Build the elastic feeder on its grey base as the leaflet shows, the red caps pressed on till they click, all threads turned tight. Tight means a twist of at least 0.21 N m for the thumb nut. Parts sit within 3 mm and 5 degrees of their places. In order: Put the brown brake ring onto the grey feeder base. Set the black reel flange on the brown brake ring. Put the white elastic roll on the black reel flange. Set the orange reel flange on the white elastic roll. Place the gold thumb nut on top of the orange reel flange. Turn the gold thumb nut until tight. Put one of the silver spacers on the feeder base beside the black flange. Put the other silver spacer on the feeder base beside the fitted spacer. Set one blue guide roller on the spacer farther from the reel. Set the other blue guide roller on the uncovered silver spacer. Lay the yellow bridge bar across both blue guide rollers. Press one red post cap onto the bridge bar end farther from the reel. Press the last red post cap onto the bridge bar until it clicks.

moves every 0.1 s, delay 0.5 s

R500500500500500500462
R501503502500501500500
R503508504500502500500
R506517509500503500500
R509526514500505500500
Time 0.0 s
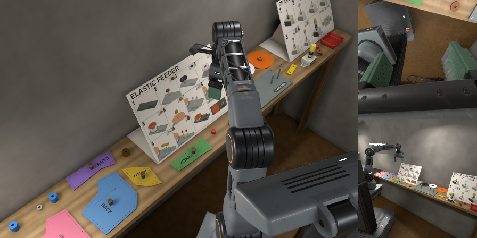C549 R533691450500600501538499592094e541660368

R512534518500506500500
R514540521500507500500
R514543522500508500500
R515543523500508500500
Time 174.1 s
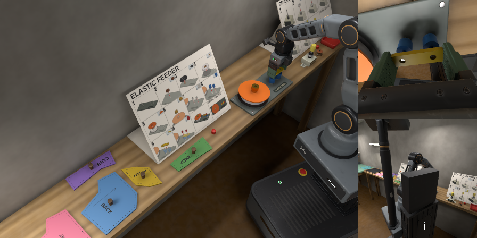C549 R610761548500600500571500570077e645664488

R500501500
hold
hold
R500500500500501500510
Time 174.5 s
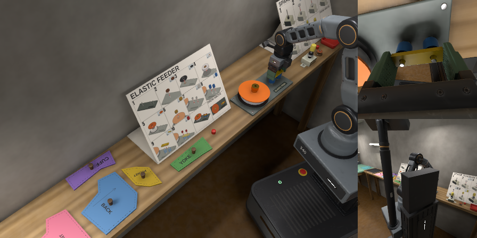C549 R610764548500600500571500570077e644664489

R500500500500501500509
hold
hold
hold
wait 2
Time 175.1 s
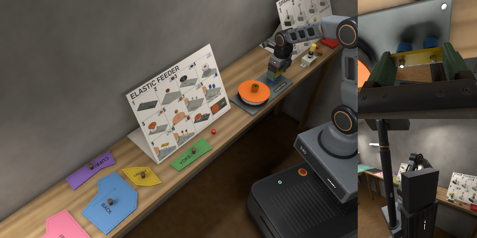C549 R610764548499600500572500570077e644664489

hold
R500493500
R499485499500500500460
R495477495500500500460
R488473488500500500460
R478478478500500499460
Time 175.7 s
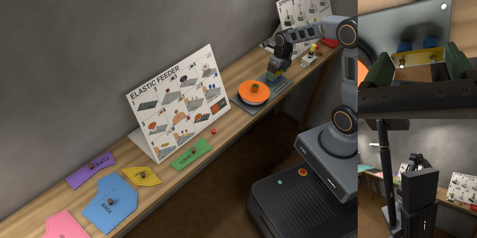C549 R610764548500600500572500570086e644664489

R469486469500500499460
R464492464
R463495462
R462497461
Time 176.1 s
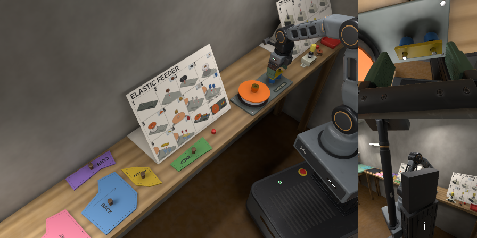C549 R608756547499600500572500570079e646662484

R461498461
R461499462
R462502462
R462505462
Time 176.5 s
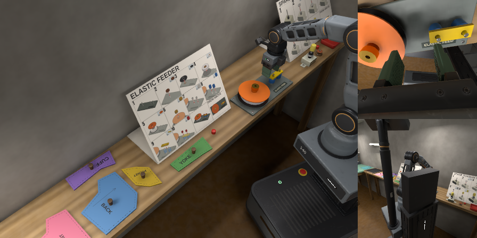C549 R593750531501600501572499570046e645661477

R461507462
R462510462
R462511462
R462513463
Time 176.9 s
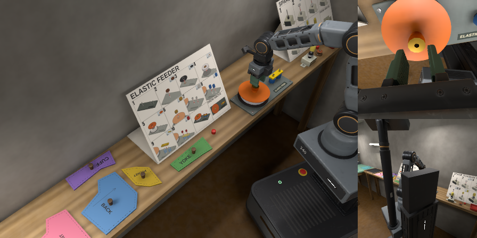C549 R576750513501600500572499570034e640661474

R462516463
R462517464
R463518465
R468521468
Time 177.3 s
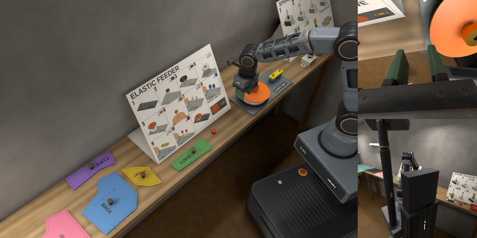C549 R560753497501600500572499570034e630664472

R474522474
R483520484
R492517493
R497510498
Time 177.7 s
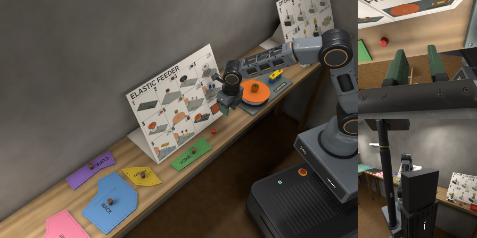C549 R543760480501600500572499570034e617671469

R499503500
hold
hold
R500504500
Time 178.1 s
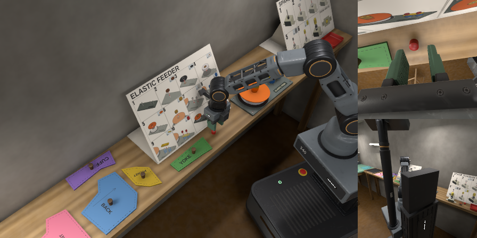C549 R536768473501600500572500570034e608677466

R500508500
R500510499
R500510499
R500509500
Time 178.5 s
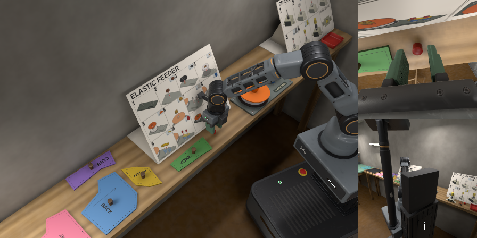C549 R535769473500600500572500570034e608677466

R500507500
R500505500
hold
hold
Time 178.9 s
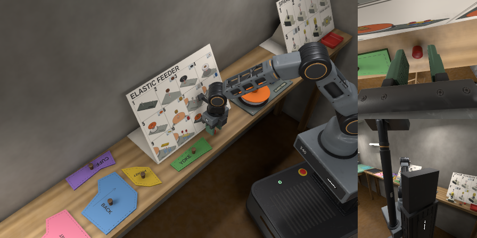C549 R535773472500600500572500570034e607679466

R500500500500499500466
hold
R500500500500500500500
hold
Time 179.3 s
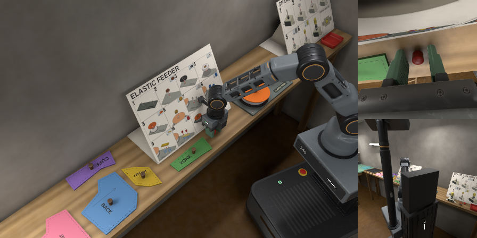C549 R535776472500600500572500570034e606680466

hold
hold
hold
hold
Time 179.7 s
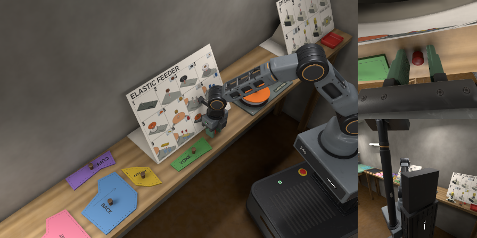C549 R535776472500600500571500570023e606680466

R500492500
R502484502
R507475507
R514470514
R525472525
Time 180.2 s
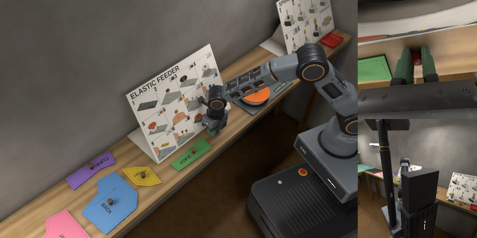C549 R535775472500600500571500570017e606680466

R533478533
R536483537
R538485538
R538485538
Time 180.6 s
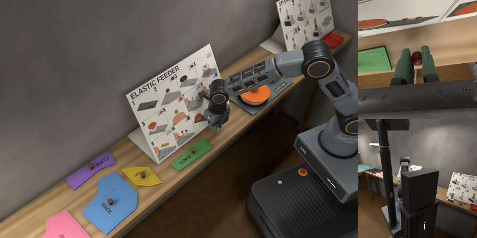C549 R539766475500600500571500570017e612674467

R538486538
R538487538
R539488538
R539490539
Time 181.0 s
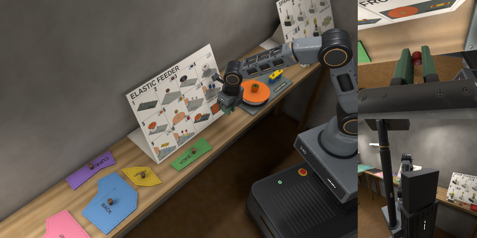C549 R554757491500600500571501570017e625666471

R539492539
R539494539
R539495540
R539497540
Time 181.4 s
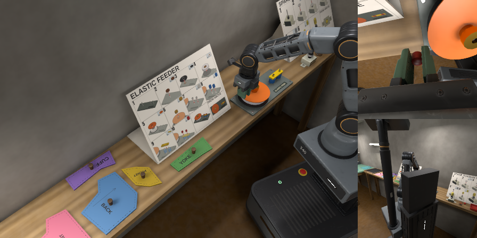C549 R573751510500600500571501570017e637662474

R539498540
R540500540
R539502539
R535504536
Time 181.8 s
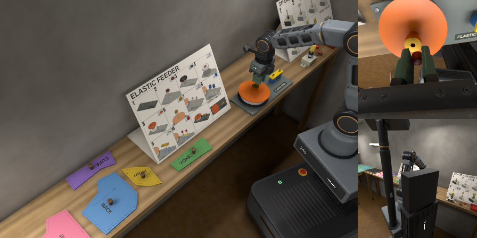C549 R588748525500600500571500570017e644661476

R530508531
R520512521
R510514511
R503509504
